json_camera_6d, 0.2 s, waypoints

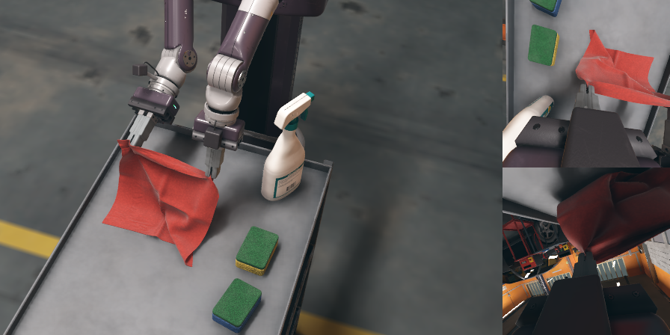R -251 -52 1548, -41 86 -30, 87 27 -40, 2. L -80 5 1519, -15 83 53, -95 -27 16, 3. Camera 2096, 6 -65 -75
{"right": {"position": [-0.251, -0.052, 1.548], "rotation": [0.263, 0.429, 0.864, 0.875, 0.272, -0.401], "gripper": 0.002}, "left": {"position": [-0.080, 0.005, 1.519], "rotation": [-0.272, 0.482, -0.833, -0.951, -0.267, 0.156], "gripper": 0.003}}

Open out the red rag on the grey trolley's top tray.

{"right": {"position": [-0.246, -0.049, 1.597], "rotation": [0.269, 0.432, 0.861, 0.874, 0.266, -0.407], "gripper": 0.005}, "left": {"position": [-0.073, 0.008, 1.567], "rotation": [-0.279, 0.576, -0.768, -0.954, -0.259, 0.152], "gripper": 0.005}}
